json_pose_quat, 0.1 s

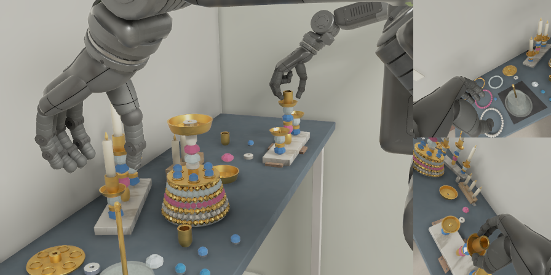R 376 -518 174, 0 0 -100, 90 43 0, 35, tips 15 21 124, 23 72 125, 6 72 125, -10 41 65, -22 39 59. L 327 433 337, 1 -20 -98, -100 0 -1, 47, tips 15 -16 124, 21 -78 126, 4 -78 125, -12 -78 122, -27 -80 109. Base. Camera 13 841 518, 40 -86 -32, -91 -41 -5
{"right": {"position": [0.376, -0.518, 0.174], "rotation": [0.002, 0.532, 0.847, 0.000], "gripper": 0.035, "thumb": [0.015, 0.021, 0.124], "index": [0.023, 0.072, 0.125], "middle": [0.006, 0.072, 0.125], "ring": [-0.010, 0.041, 0.065], "little": [-0.022, 0.039, 0.059]}, "left": {"position": [0.327, 0.433, 0.337], "rotation": [0.068, 0.703, -0.704, 0.072], "gripper": 0.047, "thumb": [0.015, -0.016, 0.124], "index": [0.021, -0.078, 0.126], "middle": [0.004, -0.078, 0.125], "ring": [-0.012, -0.078, 0.122], "little": [-0.027, -0.080, 0.109]}, "base": [0.000, 0.000, 0.000]}

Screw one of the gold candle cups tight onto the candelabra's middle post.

{"right": {"position": [0.377, -0.518, 0.175], "rotation": [-0.002, 0.536, 0.844, -0.001], "gripper": 0.028, "thumb": [0.015, 0.027, 0.124], "index": [0.023, 0.069, 0.125], "middle": [0.006, 0.067, 0.125], "ring": [-0.010, 0.041, 0.066], "little": [-0.021, 0.039, 0.059]}, "left": {"rotation": [0.069, 0.703, -0.704, 0.072], "gripper": 0.048, "thumb": [0.015, -0.015, 0.124]}}
